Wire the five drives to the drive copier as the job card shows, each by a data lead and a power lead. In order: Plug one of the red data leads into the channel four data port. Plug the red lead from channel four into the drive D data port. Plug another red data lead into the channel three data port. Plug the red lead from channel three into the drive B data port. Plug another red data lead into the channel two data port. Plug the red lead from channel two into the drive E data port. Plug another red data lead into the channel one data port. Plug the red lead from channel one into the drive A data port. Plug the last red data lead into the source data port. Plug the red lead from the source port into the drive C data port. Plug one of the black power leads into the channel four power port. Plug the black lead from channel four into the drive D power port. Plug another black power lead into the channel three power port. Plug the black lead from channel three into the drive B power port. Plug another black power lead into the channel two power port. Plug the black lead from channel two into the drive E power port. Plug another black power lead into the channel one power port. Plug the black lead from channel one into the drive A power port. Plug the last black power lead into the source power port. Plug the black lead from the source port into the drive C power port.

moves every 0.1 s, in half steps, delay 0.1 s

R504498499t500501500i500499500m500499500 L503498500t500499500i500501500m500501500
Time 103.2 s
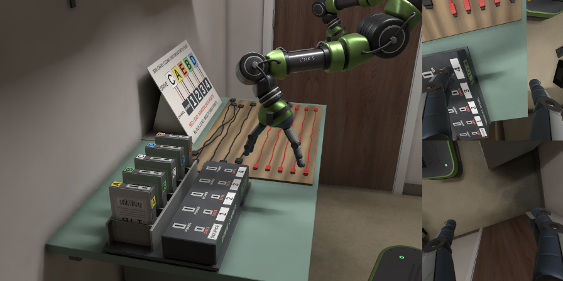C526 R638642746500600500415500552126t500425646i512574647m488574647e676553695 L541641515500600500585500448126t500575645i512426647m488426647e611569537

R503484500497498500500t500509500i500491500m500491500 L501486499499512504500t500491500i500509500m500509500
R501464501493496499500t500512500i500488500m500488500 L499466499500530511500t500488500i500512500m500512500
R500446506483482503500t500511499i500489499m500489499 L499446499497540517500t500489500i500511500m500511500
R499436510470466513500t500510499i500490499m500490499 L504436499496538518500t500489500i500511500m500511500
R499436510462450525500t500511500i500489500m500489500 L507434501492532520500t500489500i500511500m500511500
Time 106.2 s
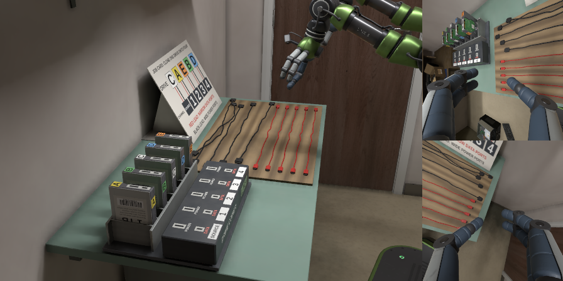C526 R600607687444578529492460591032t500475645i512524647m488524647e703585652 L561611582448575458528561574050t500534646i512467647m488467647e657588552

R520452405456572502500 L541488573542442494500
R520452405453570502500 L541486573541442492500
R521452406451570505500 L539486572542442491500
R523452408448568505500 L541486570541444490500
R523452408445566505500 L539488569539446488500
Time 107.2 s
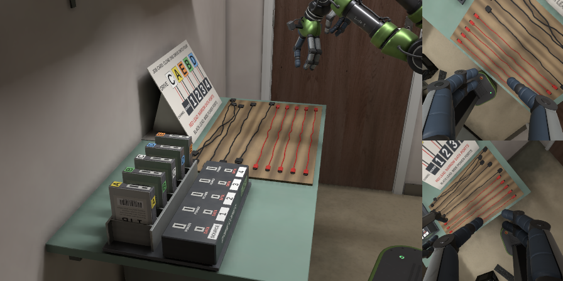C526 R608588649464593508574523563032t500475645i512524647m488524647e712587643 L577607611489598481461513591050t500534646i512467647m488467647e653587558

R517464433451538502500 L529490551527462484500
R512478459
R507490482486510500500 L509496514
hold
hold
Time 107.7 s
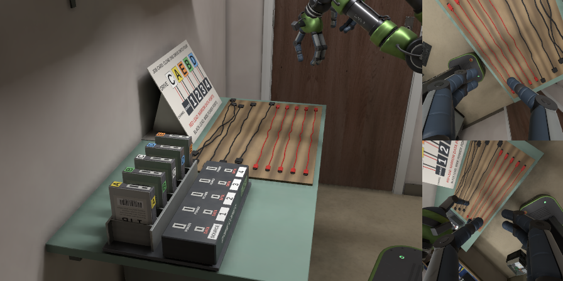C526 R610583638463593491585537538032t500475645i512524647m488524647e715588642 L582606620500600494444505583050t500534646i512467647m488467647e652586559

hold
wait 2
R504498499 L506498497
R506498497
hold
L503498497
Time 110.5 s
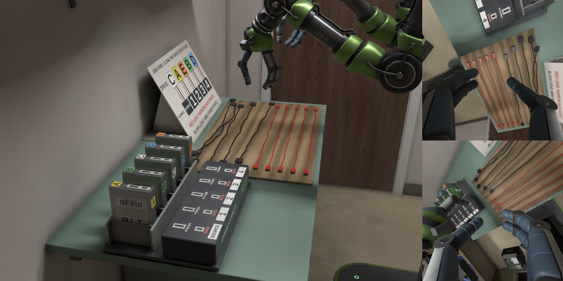C526 R557583586467593481571537559032t500475645i512524647m488524647e657588617 L534605560501600494424505565050t500534646i512467647m488467647e618586520

hold
hold
hold
hold
hold
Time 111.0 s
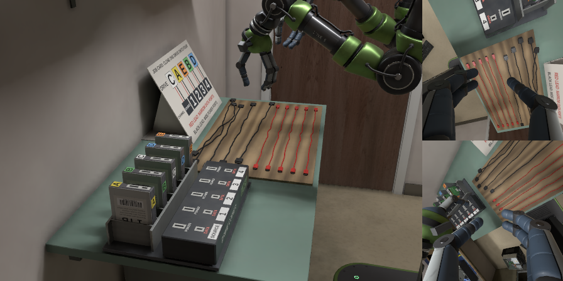C526 R556583585467593482571537560032t500475645i512524647m488524647e656588616 L533606559502600494424505565050t500534646i512467647m488467647e618586520

hold
hold
hold
R501506499e500506500 L501506499e499506501
R503520500e500522500 L503520500e499522501
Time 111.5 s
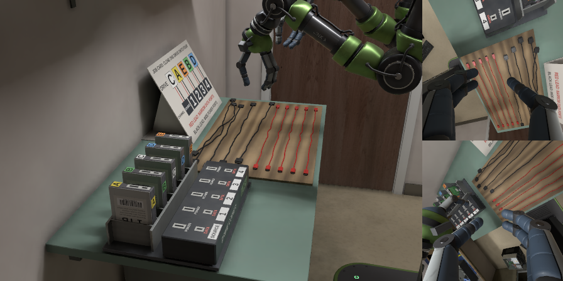C526 R556583585467593482571537560032t500475645i512524647m488524647e656588616 L533606559502600494424505565050t500534646i512467647m488467647e618586520

R504540501e500538500 L504540501e500538500
R504554501e503550500 L503554500e500550500
R503558500e503554500 L503558500e500554500
R501552499e497554500 L501552499e499554501
R501536499e493544499 L503534500e496544501
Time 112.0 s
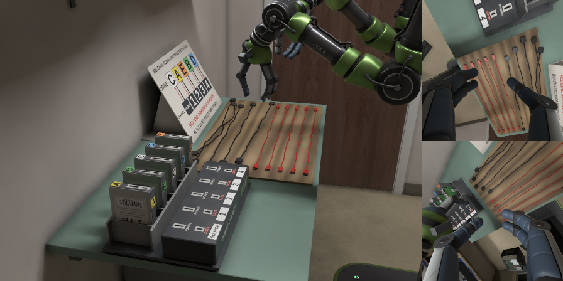C526 R556593585467593482571537560032t500475645i512524647m488524647e657597617 L534616559502600494424505565050t500534646i512467647m488467647e618596520

L503516500
R503504500
hold
hold
L504542504t500495500i500505500m500505500
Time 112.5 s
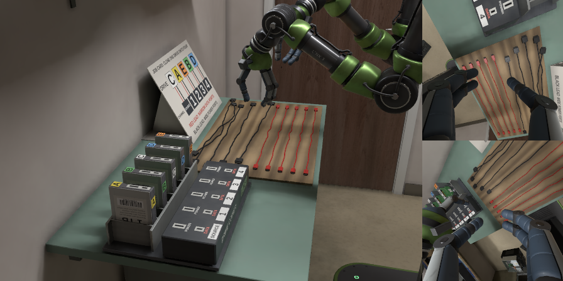C526 R556595585467593482571537560032t500475645i512524647m488524647e656600616 L534618559501600494424505565050t500534646i512467647m488467647e618599520

L506582508
L507616510t500494500i500505500m500505500
L509626511t500494500i500506500m500506500
L509628511t500495499i500504499m500504499
L510630513t500483494i500514496m500514496
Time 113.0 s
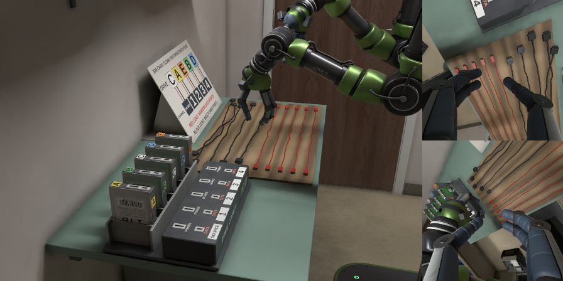C526 R556595585467593482571537560032t500475645i512524647m488524647e656600616 L534636561502600494424506565036t500526646i512474647m488474647e622600518

L510628513t500494498i500505499m500505499
L510622513t500504501i500499501m500499501
L507588507
L504548504i500496501m500496501
Lt500502501
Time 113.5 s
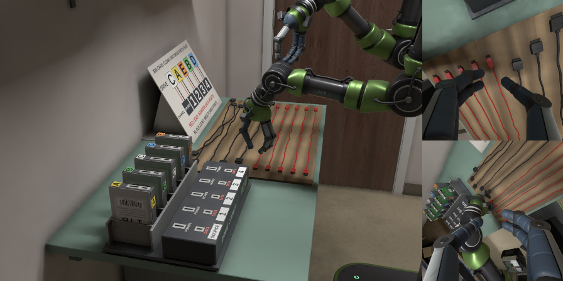C526 R556595585467593482571537560032t500475645i512524647m488524647e656600616 L536660563502600494424506565031t500525645i512477646m488477646e625600517

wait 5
L501498501
hold
hold
L500498500t500492500i500516500m500508500
hold
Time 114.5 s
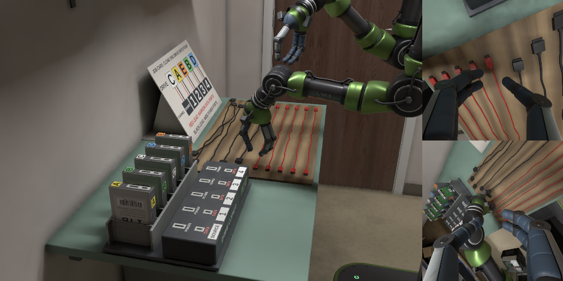C526 R556595585467593482571537560032t500475645i512524647m488524647e656600616 L536661563502600494424505565032t500525646i512477646m488476646e626600517

Lm500506500
hold
hold
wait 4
L497516480501500501500
L491532463
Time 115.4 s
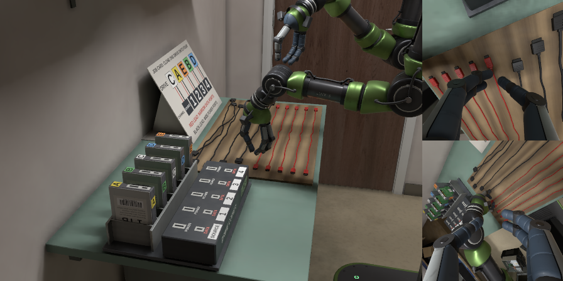C526 R556595585467593482571537560032t500475645i512524647m488524647e656600616 L535660563502600494424505565013t500517646i512492646m488483646e625600517

L490542459
L491540466
L497530480
L498520490
L501514496
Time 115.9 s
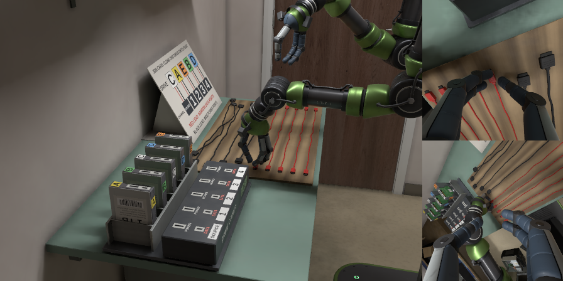C526 R556595585467593482571537560032t500475645i512524647m488524647e656600616 L533668557501600495424504565013t500517646i512492646m488483646e626600516

L501512499
hold
hold
Li500500501
Li500500502
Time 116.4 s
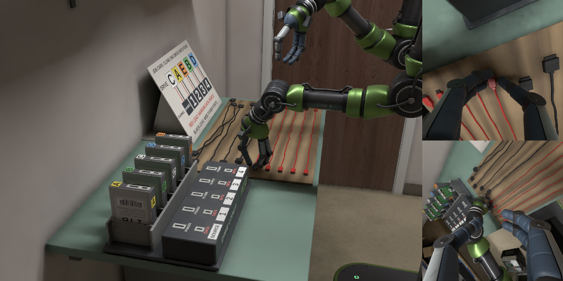C526 R556595585467593482571537560032t500475645i512524647m488524647e656600616 L533669557501600494424504565013t500517646i512492646m488483646e625600516

hold
Li500500502
hold
Lt500493500i500500501m500505500
Li500499500
Lt500495500i500499499
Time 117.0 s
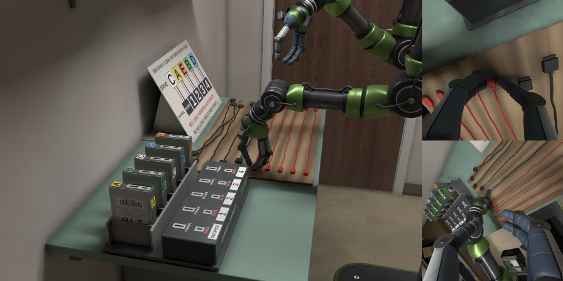C526 R556595585467593482571537560032t500475645i512524647m488524647e656600616 L533669557501600494424504565011t500516646i512492647m488484647e625600516

Lt500497500i500499498m500505500
Lt500497499m500507499
Lt500495499m500509499
L504502501t500495498i500501501m500510497
Lt500494498i500502503m500511496
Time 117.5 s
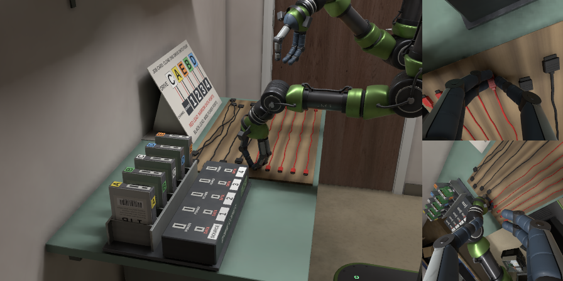C526 R556595585467593482571537560032t500475645i512524647m488524647e656600616 L533670557501600494424504565006t500512646i512491645m488487648e625600516

Lt500493497m500511494
hold
hold
hold
L503498503t500499499i500498499m500501499
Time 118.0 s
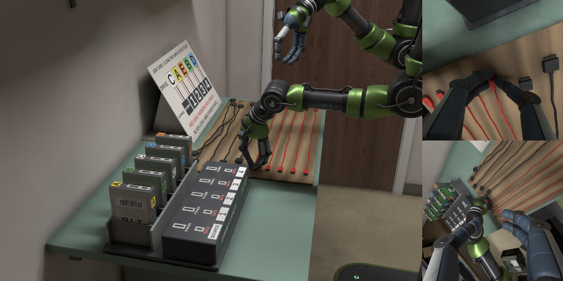C526 R556595585467593482571537560032t500475645i512524647m488524647e656600616 L533669557501600494424504565004t500512646i512493647m488488647e625600516

L503494503t500498499m500502499
L503488503t500497499i500497498m500503499
L501480501t500496499i500498499m500506499
L504472504t500495498i500500501m500508498
L506464508t500494498i500501501m500510497
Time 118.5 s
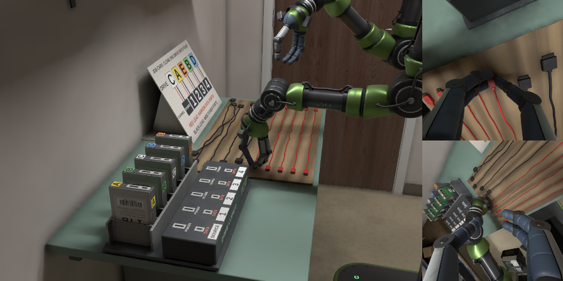C526 R556595585467593482571537560032t500475645i512524647m488524647e656600616 L533668557501600495424504565006t500512646i512491645m488486647e626600516

L506458514
L507458515
L504470513
L504482507
hold
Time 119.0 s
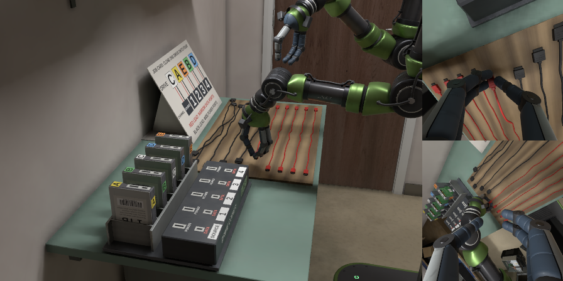C526 R556595585467593482571537560032t500475645i512524647m488524647e656600616 L534660559501600495424504565005t500511646i512492646m488487647e626600516

hold
hold
L503458500
L504418504506500500500
L509386517518504498500
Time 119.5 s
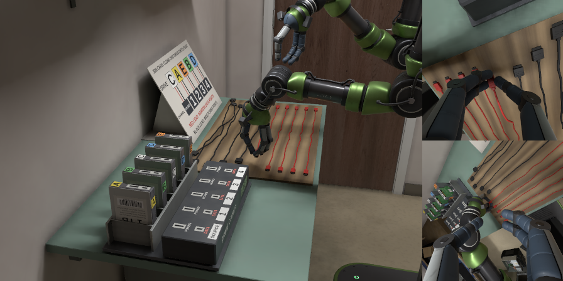C526 R556595585467593482571537560032t500475645i512524647m488524647e656600616 L534659560501600495424504565005t500511646i512492646m488487647e626600516

L517376531535508495500
L525382544551512494500
L530390552562516493500
L533400555569518495500
L535406556571520496500
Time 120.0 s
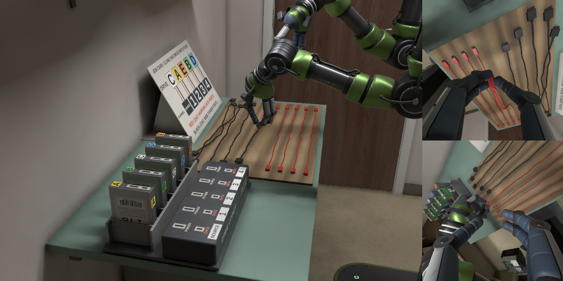C526 R556595585467593482571537560032t500475645i512524647m488524647e656600616 L537636567504598519428490568005t500511646i512492646m488487647e628601515

R501500501499500501500 L536408555572518498500
L537412550572516498500
L536418543566512498500
L530428535558510498500
L522450524541506498500
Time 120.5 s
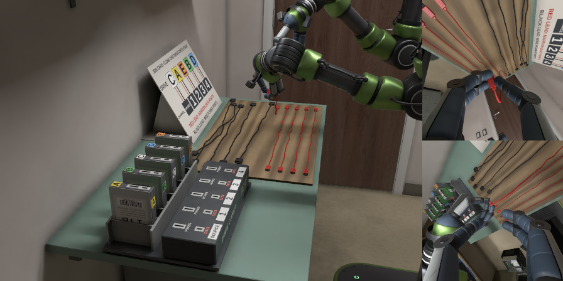C526 R556595585467592481571538559032t500475645i512524647m488524647e657601617 L545616579511575565436456562005t500511646i512492646m488487648e633601512

hold
hold
hold
hold
hold
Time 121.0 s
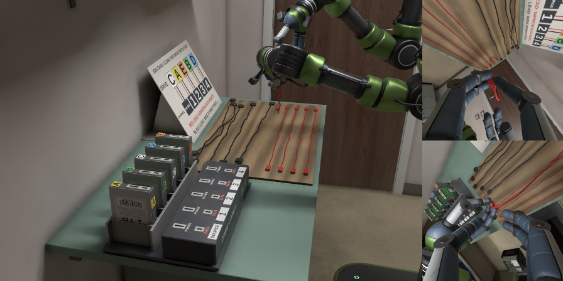C526 R556595585467592481571538559032t500475645i512524647m488524647e657601617 L547611582513566574437448557005t500511646i512492646m488487648e634601512

hold
hold
L504500501
hold
hold
